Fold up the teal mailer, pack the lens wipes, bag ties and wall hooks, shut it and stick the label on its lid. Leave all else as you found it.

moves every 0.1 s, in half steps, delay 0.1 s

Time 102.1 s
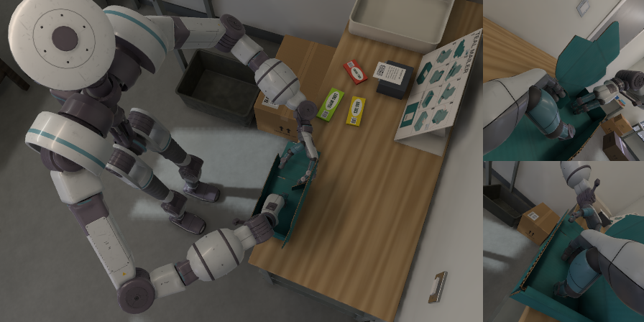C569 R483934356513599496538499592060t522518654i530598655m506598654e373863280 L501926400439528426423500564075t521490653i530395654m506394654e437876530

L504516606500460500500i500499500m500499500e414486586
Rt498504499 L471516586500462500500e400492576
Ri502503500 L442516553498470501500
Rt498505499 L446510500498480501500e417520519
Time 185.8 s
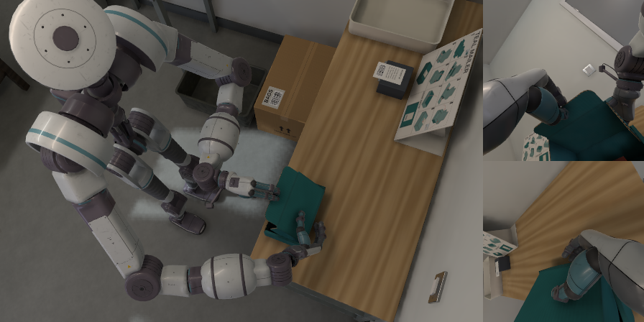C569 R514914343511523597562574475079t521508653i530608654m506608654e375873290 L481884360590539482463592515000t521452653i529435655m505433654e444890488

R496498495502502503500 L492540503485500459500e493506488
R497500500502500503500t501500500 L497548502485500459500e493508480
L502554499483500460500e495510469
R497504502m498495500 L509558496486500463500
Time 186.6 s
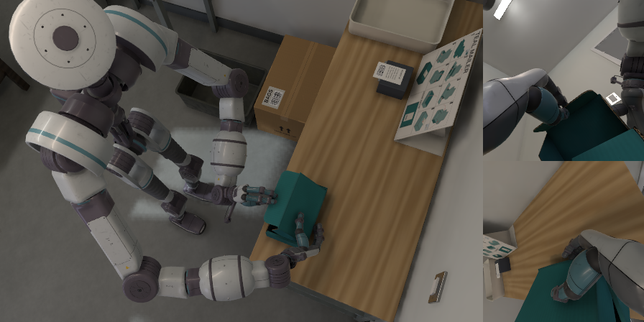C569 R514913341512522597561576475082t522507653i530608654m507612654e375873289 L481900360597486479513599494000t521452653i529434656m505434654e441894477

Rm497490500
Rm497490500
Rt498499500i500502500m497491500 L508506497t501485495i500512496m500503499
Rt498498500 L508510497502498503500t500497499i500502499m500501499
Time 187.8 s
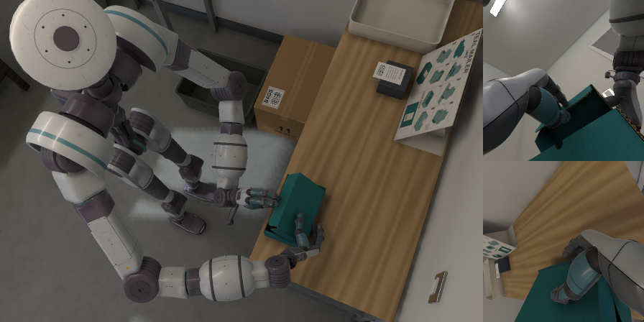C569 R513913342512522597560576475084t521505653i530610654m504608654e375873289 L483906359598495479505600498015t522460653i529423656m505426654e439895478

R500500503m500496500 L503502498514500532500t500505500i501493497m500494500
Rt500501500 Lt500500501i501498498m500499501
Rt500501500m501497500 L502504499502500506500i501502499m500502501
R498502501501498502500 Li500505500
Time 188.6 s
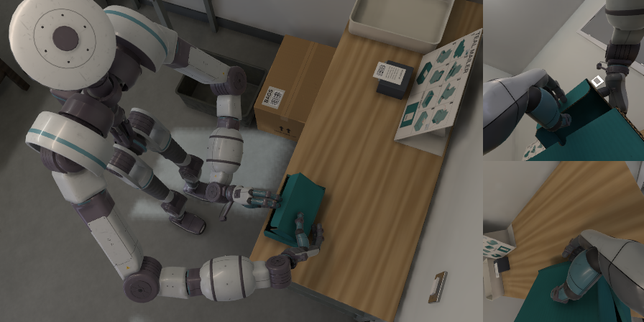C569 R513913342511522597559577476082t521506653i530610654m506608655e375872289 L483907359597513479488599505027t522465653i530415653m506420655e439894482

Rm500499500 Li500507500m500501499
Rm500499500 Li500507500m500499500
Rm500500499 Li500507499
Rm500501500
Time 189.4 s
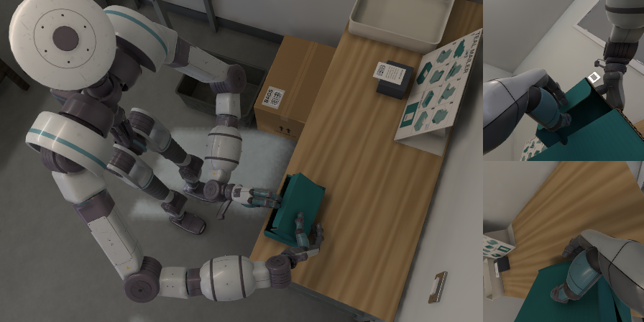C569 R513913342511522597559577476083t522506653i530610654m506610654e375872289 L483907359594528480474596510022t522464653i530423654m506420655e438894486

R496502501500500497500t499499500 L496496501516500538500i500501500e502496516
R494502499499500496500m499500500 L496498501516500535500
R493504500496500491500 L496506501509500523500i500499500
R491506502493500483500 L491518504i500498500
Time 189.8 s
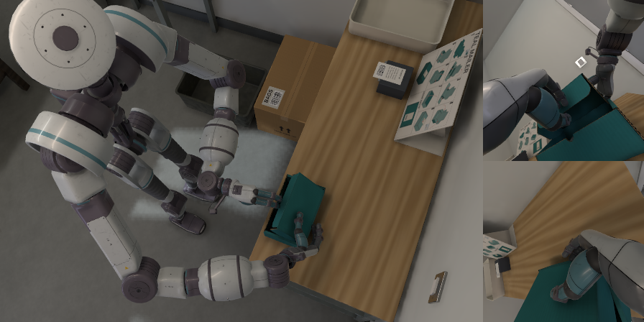C569 R512913342513522597562575475083t523506653i530610654m506611655e372873289 L481907359583553484450584521022t522464653i530424654m506420655e438894489

R490506503490500480500t498499500 L491526504501500502500i500497501
R489506505490500480500 L491528504i500496501
R491508504492500479500t496499500m500499500 L491526504i500496501
R489510505491500477500t495499500 L492526503i500496501
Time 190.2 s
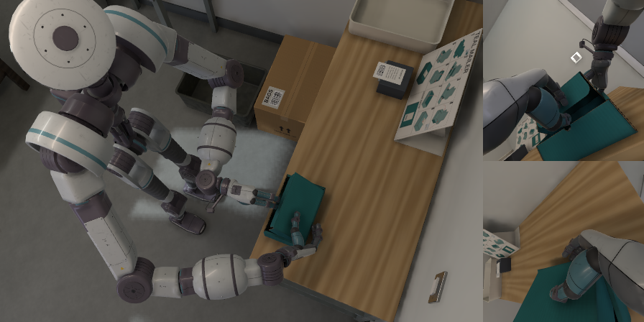C569 R511914342516527595572563470083t524506653i530610654m505610655e367876289 L478913360582555485448583522022t522464653i530423654m506420655e435895490

R486512505490500473500 L492524503i500495501e497502500
R485512506486500468500t493499499 L492520503
R489512505489502475500t492498499 L494512502i500494501
hold
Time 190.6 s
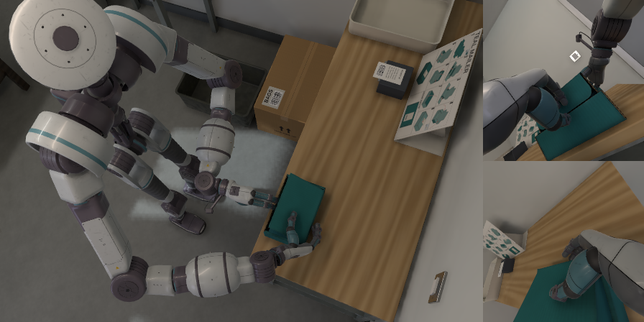C569 R509916343522531593582545466082t525507654i530610654m505610655e360880291 L476918361582555485448583522022t522464653i530422654m506420655e434896490

Rt491497499 Li500494502
R498508501t491497499 L504500499i500494502
Rt491497499 Li500493502
R492512503493500488500t490497499 L491496504
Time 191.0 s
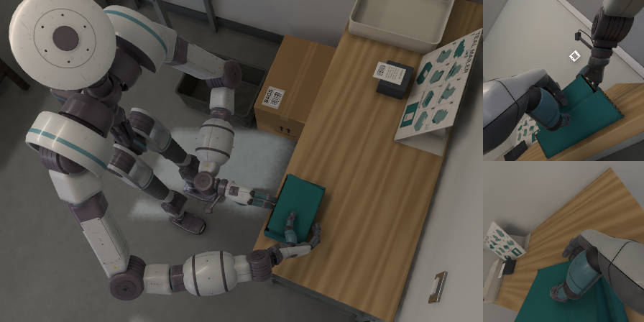C569 R509916343523530592583544465082t524507653i530610654m505610655e359880291 L476918361582555485448583522023t522464653i530422654m506420655e434896490

R486516505487500472500t490497499 L477490512
R485518506486500471500t490497499 L471482519i500494501
R490512503489500475500 L475474523i500501500
R494510502493500480500 L487470537i500504499e504488536
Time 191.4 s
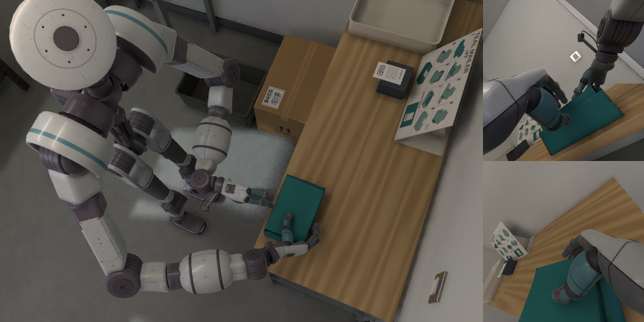C569 R507918344528533590589527462084t518505653i530610654m505610655e354884295 L471915364582555485448583522026t522464653i530415656m506420655e432896494

R497512502493500483500t496499499 L499472556e512478553
R497510502494500485500t497499500 L506470565i500503499e512474563
R497506502496500488500t498500500 L507472564e507474564
R497508502497500492500t499500500 L504482542e504482542
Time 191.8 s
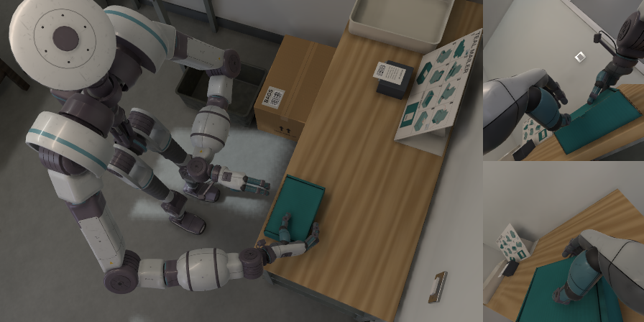C569 R507920344532533589591515462085t518504653i530610654m505610655e351887298 L471908376582555484448583522024t522464653i530419655m506420655e434891507

Rt498501500 L502492516
Rt498501500
hold
hold
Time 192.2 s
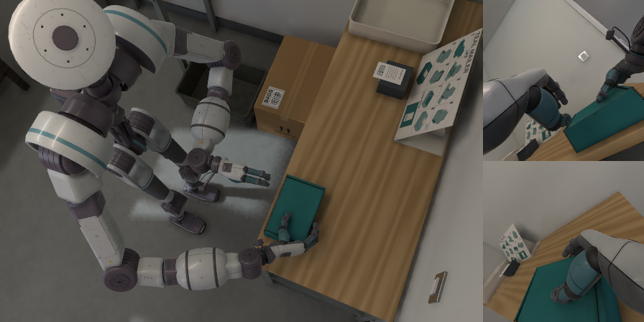C569 R506920344532533589591513462085t521504653i530610654m505610655e351888299 L471907380582555485448583522024t522464653i530420655m506420655e434890509

Rt496502500 Lt500503501i500495502m500502498
Lt499517503i498480504m501515486
Rt496502500 Lt499534502i495468502m502523466
Rt496502500 Lt500540499i493459497m502524453
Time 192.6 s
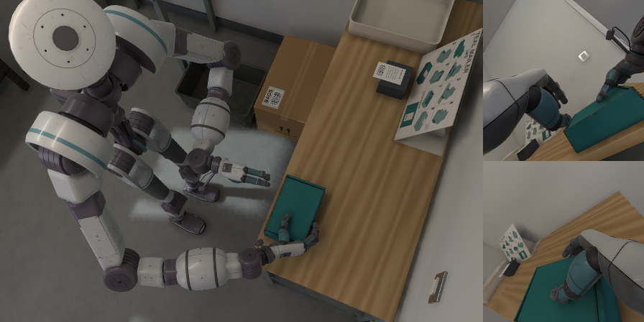C569 R506920344532533589591513462085t522505653i530610654m505610655e351888299 L471907380582555485449583522034t521473655i529407658m506430646e434890508

Rt496503500 Lt501531497i494470495m502509458
Lt501520496i496483495m501503476
Lm500501490
Rt496503499 Lm500500493
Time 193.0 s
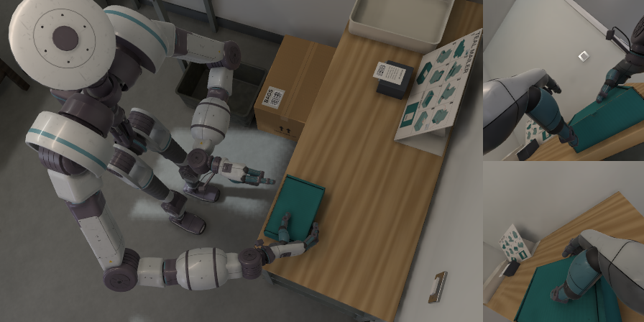C569 R506920344532533589591513462084t522505653i530610654m505610655e351888299 L471907380582555485449583522081t522510653i522372653m508446599e434890508

hold
R503498500t496504499 L504500509t500494501i500509502
R505476494496500498500t496504500 L517496547t500490501i500512502
R506458488495496496500 L533494582t500488501i500514502e513452582
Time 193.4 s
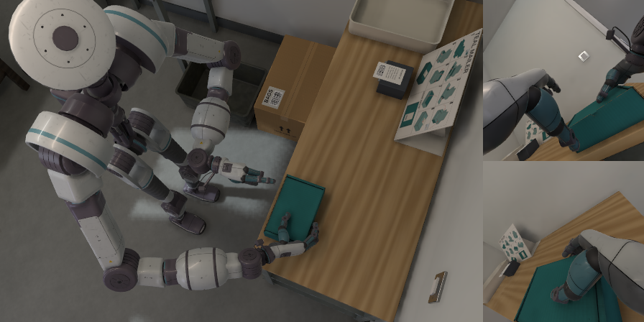C569 R506919344532534588591513462083t520506653i530610654m505610655e351887298 L472906382582555485449583522079t522510653i521376654m508445593e435888513

R502454486488488494500t501500501 L552498598497498500500t500489500i500512500e519438590
R495468484480478493500t503498500 L567504595497496500500t500489500i500511500e516438583
R492476479469466488500t503498500 L575508592499496498500t500489500i500511500e513438575
R488482477463460487500 L579508591498496497500t500489500i500511500e512438571
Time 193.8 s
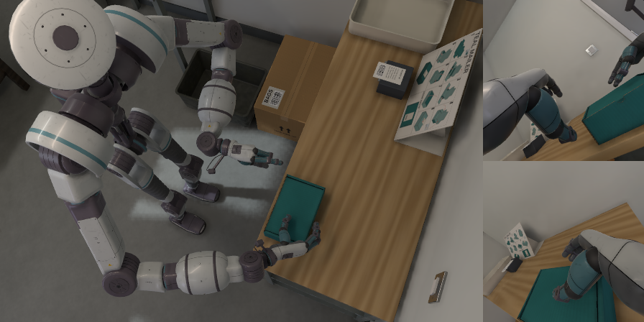C569 R506911340524543587596504472082t520507653i530610654m505610655e354882292 L484906403583554485449583520057t522496653i522392654m508445593e438874531

R486484478463460487500 L580508592498494497500t500489500i500511500e510438564
R486486481463460487500 L579508591496494498500t499489500i500511500e507440557
R486484481463462487500 L580506592496494498500t500490500i501511500e506440552
R486488481465462489500 L578510592499494498500t500490500i501512500e503442548
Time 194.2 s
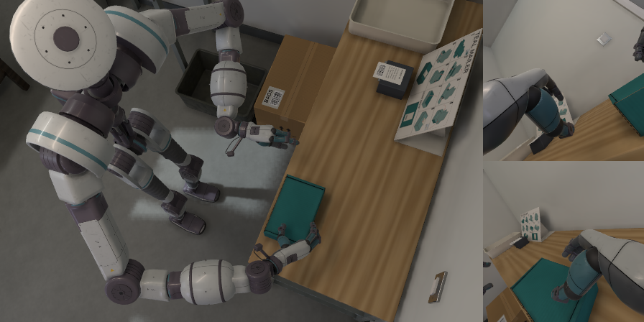C569 R502908335505565576599490502083t521506653i530610654m505610655e361875286 L502908423584552487450585515037t521483653i522405655m508445593e440860544

R485490483466462490500 L579508591499494498500t500491500i500505500e502446543
R485484483466462488500m500501500 L581506590497494500500t500491500i500505500e503448538
R484492485465462489500 L578510592497494500500t500499500i500503500e502452533
R485486483465462489500 L580504592498494497500t501493498i502512498m500500497e501456529
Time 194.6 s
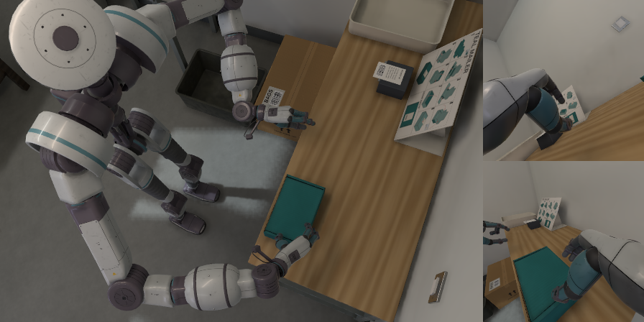C569 R498907331493583556593486533083t521506653i530610654m505610655e366868281 L519910443585551489450586512022t521472653i522413655m508445593e440849553

R484486485466464488500 L580506592498496497500t500499500i500502500m500500501e501460524
R482490486465462489500 L578510592499496498500t500496500m500500501e500464520
R481486484461456487500 L579506591497494500500t500495499i500504499m500501500e502470516
R479484481457454485500 L579504591496494498500t499500500i500498500m500500501e502474513
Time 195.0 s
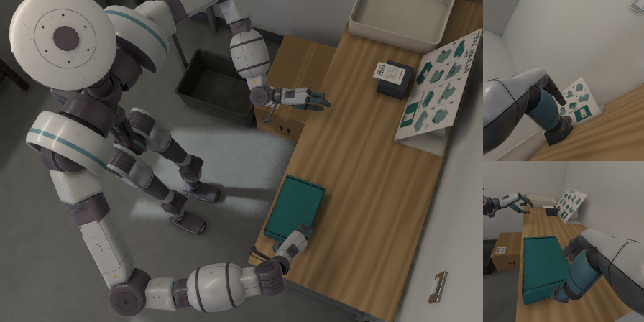C569 R494905326490595528578490561083t521506653i530610654m505610655e371860277 L537911463587549491452587509017t522469653i523417655m508446593e441841558

R475492483459458488500 L578510592499494498500t500499500i500501500e504478509
R482486486465462489500 L579506591499494498500t499502501i499495501
R485490489473470490500 L576508586497494500500
R487496492480478493500 L571514579497496500500
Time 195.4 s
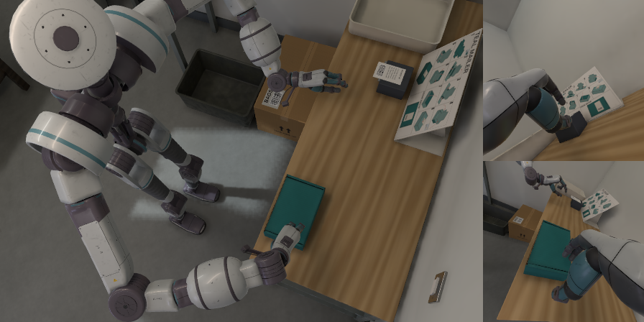C569 R490903321496600497556505583083t521506653i530610654m505611655e372855273 L554912483588547493453588505016t521468653i523417655m509446593e441837559

R492496493485484496500 L571516569499496498500
R495498496492490499500 L567522557
R499500498497496500500 L563528548m500500499
L556524539e519518476
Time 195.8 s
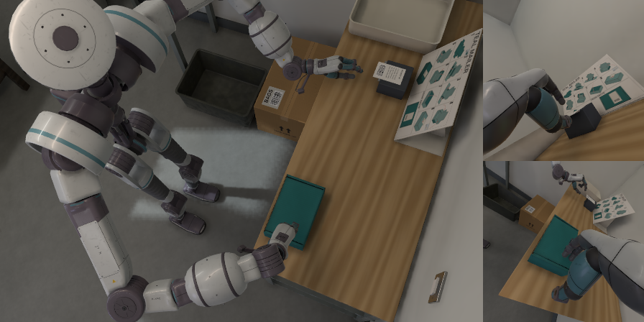C569 R488902320500599487547511587083t521506653i530610654m505610655e372853272 L570917498588547494453588503017t521468653i523416655m509446593e444841556

L531514519
L508506504
hold
hold
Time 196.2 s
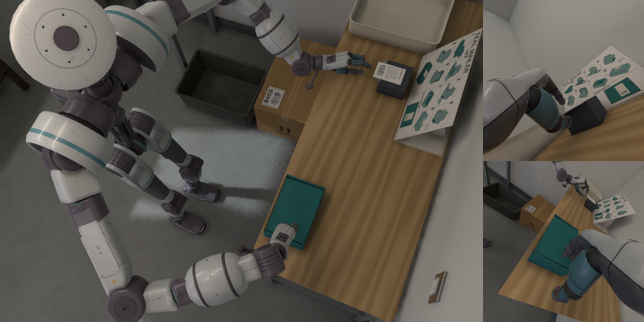C569 R488902320500599487547511587083t521506653i530610654m505610655e372853272 L576919502588547494453588503017t521469653i523416655m509446593e445842554

hold
hold
hold
R501500502
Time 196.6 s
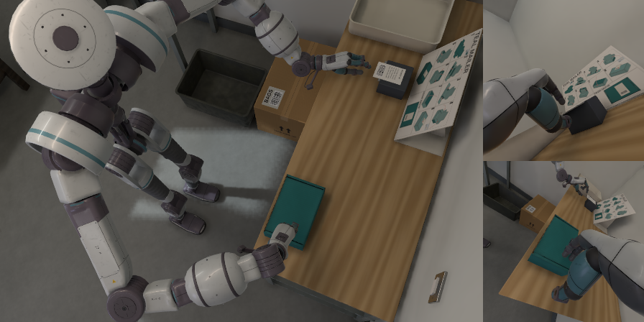C569 R488902320500599487547511587083t521506653i530610654m505610655e372853272 L576919502588547494453588503017t521469653i523416655m509446593e445842554

hold
hold
L504502499
L520502500
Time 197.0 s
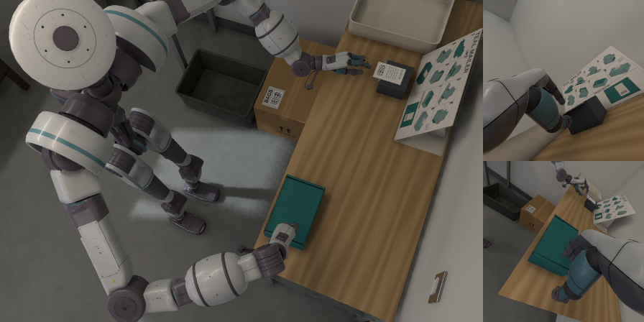C569 R488902320500599487547511587083t521506653i530610654m505610655e372853273 L576919502588547494453588503017t521469653i523416655m509446593e445842553

L537502500
L542502499
L540502498
L538500497
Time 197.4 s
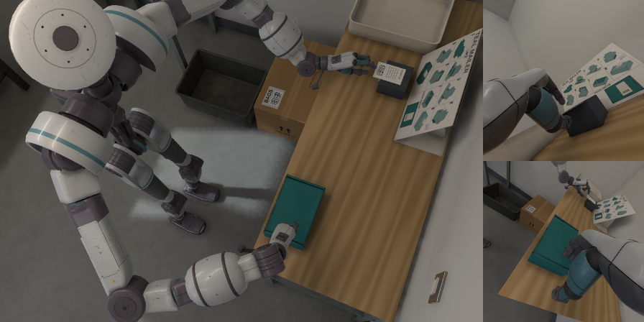C569 R489902320500599487547511587083t521506653i530610654m505610655e372853273 L583920502588547494453588503017t521469653i523416655m509446593e449845549

L533500498
L519500499
L506500498
hold
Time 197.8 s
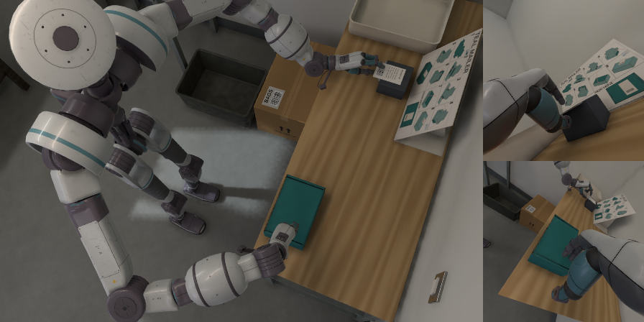C569 R489902320500599487547511587083t521506653i530610654m505610655e372853273 L589920501588547494453588503017t521468653i523416655m509446593e450847546

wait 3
Lt500496500i500503500
Lt500495500i500504500
Lt500495500i500504500
Lt500496500i500505500
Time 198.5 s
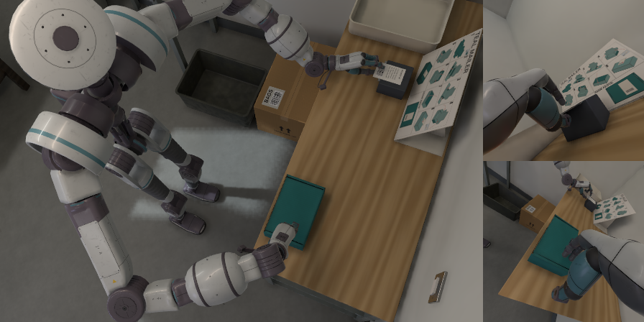C569 R488902320500599487547511587083t521506653i530610654m505610655e372853273 L589920501588547494453588503011t521464653i523419655m509446593e450847546

Lt500496500i500504500
Lt500496500i500505500
Lt500496500i501505500
Lt500496500i501505500
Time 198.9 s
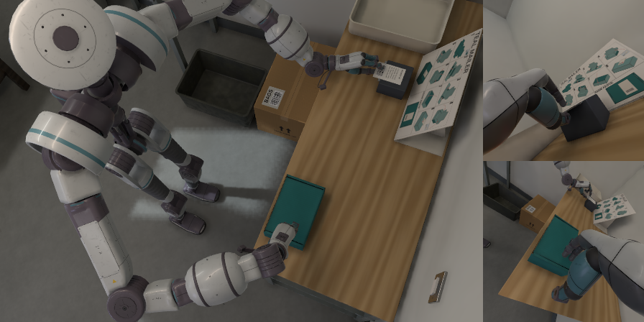C569 R488902320500599487547511587083t521506653i530610654m505610655e372853273 L589920501588547494453588503004t521460653i524425655m509446593e450847546

Lt500496500i501505500
Lt500496500i500505500
Lt500496500i500505500
Lt500496500i501505500
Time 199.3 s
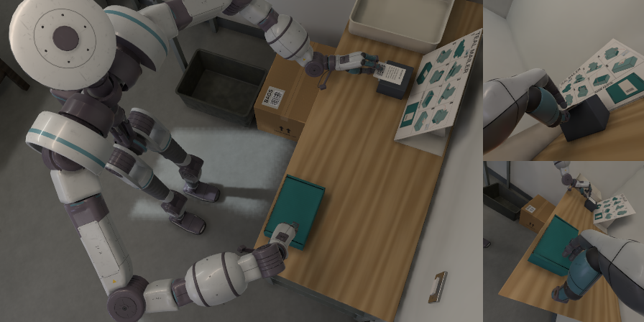C569 R488902320500599487547511587083t521506653i530610654m505610655e372853273 L589920501588547494453588503000t522455653i524430655m509446593e450847546

Lt500496500i501505500
Lt500495500i501503500
Lt500497499i500504499
Lt501493497i501508497m500500497
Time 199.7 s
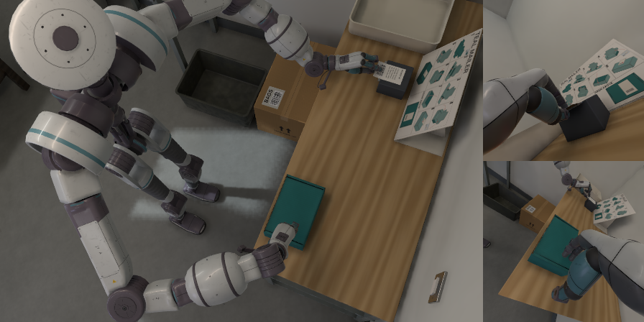C569 R488902320500599487547511587083t521506653i530610654m505610655e372853273 L589920501588547494453588503000t522453654i525432656m509446593e450847546

Lt501490496i502512495m500501496
Lt501489496i502512495
Lt501489497i502513496m500500496
Li502513496m500500496
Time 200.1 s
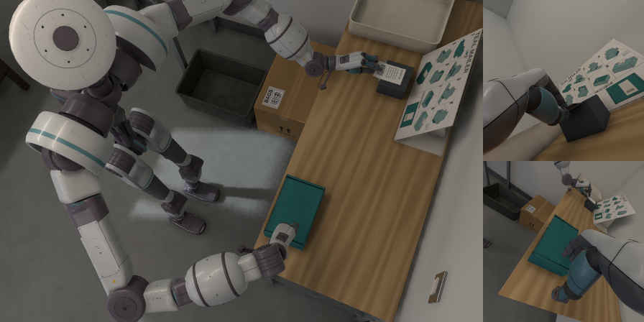C569 R488902320500599487547511587083t521506653i530610654m505610655e372853273 L589920501588547494453588503000t522451653i525433655m509446588e451847546

Lm500500496
Lm500500496
Lm500500496
L497490502m500500496
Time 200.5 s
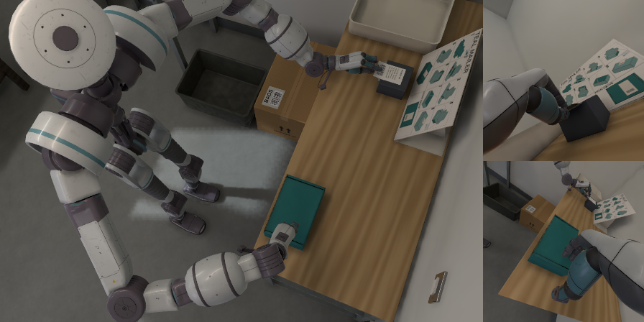C569 R488902320500599487547511587083t521506653i530610654m505610655e372853273 L589920501588547494454589503000t522451653i525433655m509446583e450847546

L491470504m500500497
L482450506
L475434511m500499498
L472426513e484438546
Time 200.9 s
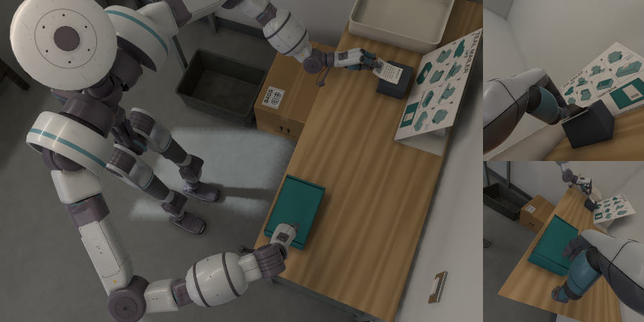C569 R489902320500599487547511587083t521506653i530610654m505610655e372853273 L586910503588547495453588503000t522450653i525435655m509446580e448840553

L471426514e483432547
L468432501
L461446477
L454462447
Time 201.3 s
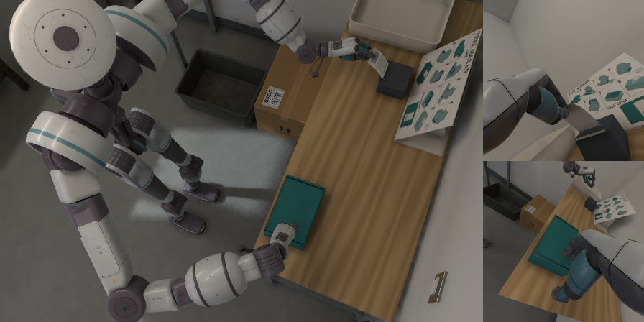C569 R489902320500599487547511587083t521506653i530610654m505610655e372853273 L578895502588547495453588503000t522450653i525435655m509445579e444827562

L447484417
L441500397
L442500391e510528483
L443498393e513530478
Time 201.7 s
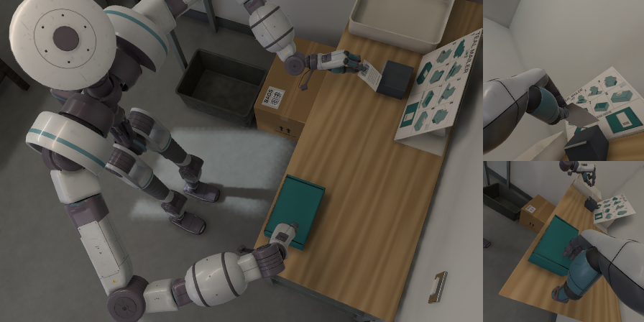C569 R488902320500599487547511587083t521506653i530610654m505610655e372853272 L566893482588547495453588503000t522450653i525435655m509445579e444830561

L442500394e513538473
L440500395500500500500e512544469
L440502395e513550463
L442500394e514554458
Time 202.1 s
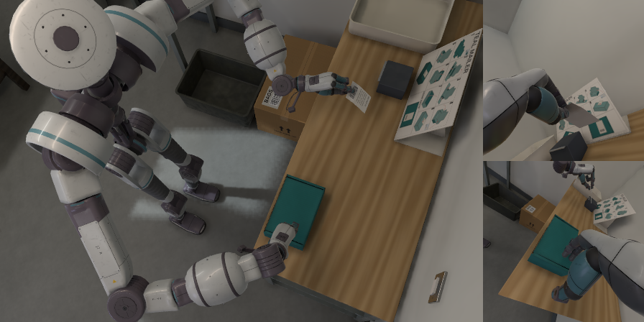C569 R488902320500599487547511587083t521506653i530610654m505611655e372853273 L553893458588547495453588503000t522450653i525435655m509445579e446839554

L442500394499500498500e514556455
L442500394e514560448
L441500392500500500500e513562443
L441500392e511562437
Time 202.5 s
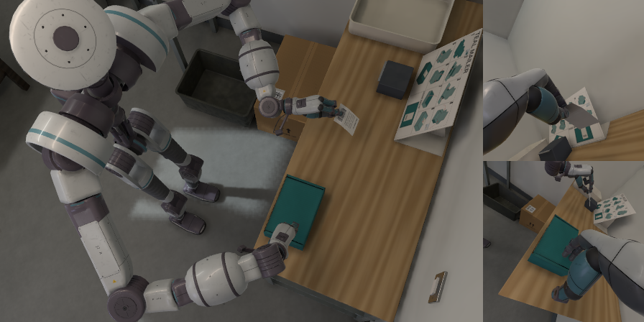C569 R489902320500599487547511587083t521506653i530610654m505610655e372853273 L540893435588547495453588503000t522450653i525435655m509445579e449852543

L442502394e510564433
L442500394e509564428
L439502393e508564422
L442496394e506560416
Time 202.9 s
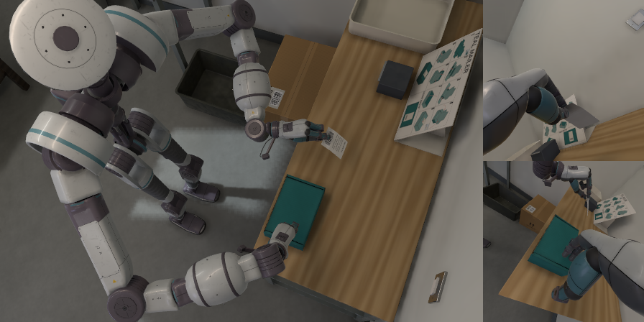C569 R488902320500599487547511587083t521506653i530610654m505610655e372853272 L527893412588547495453588503000t522450653i525435655m509445579e451866528

L442498394e502558412
L440500395e500556406
L439500393e498554402
L442500394499500498500e494550398
